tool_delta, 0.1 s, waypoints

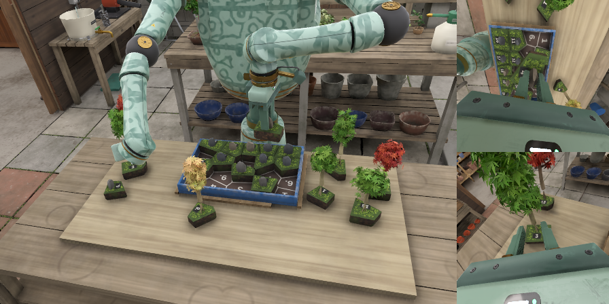R -362 655 885, -40 56 73, 89 5 45, 32. L 53 542 807, 2 100 0, -40 0 -92, 16. Base. Camera 794, -5 62 79, 100 9 0

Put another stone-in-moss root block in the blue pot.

R499500500 L437532536499500487484 B500500500
